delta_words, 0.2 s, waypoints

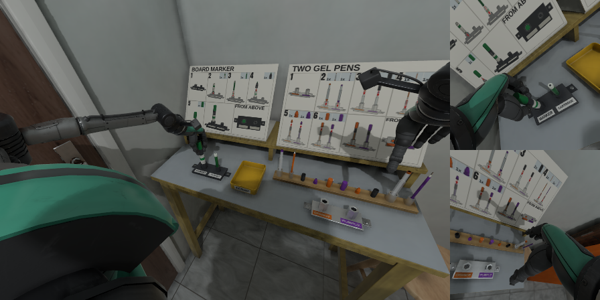R 356 265 305, 0 100 0, 71 0 70, 96, tips 15 -12 123, 21 106 124, 4 106 125, -13 107 122, -28 104 102. L -142 389 558, 1 100 -1, -46 0 -89, 12, tips 15 -33 124, 25 -59 126, 6 -60 125, -10 -41 58, -21 -40 52. Base. Camera 493, -6 58 81, 99 10 0

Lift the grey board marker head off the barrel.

R right 0 L right 1 up 1 near 1 ccw 21 close 12t503480493i497511496m499510495r500499498l500500500 B500500500
